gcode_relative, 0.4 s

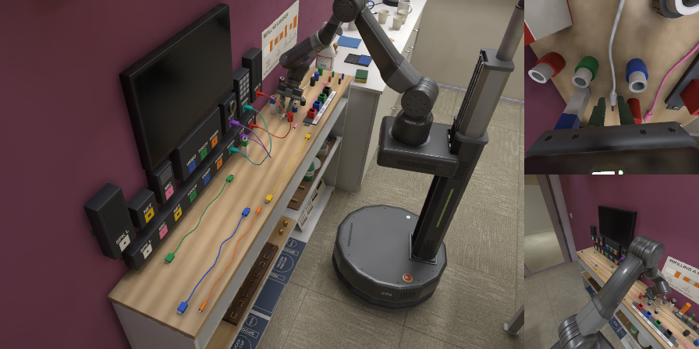R 603 -88 24, 18 41 -89, -98 9 -16, 22. Base. Camera 284 1505 1113, 19 -72 -67, -97 -25 0

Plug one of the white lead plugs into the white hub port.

G91 G1 X-0.3 Y0.4 Z-3.3 A0.0 B0.0 C0.0 S0.0
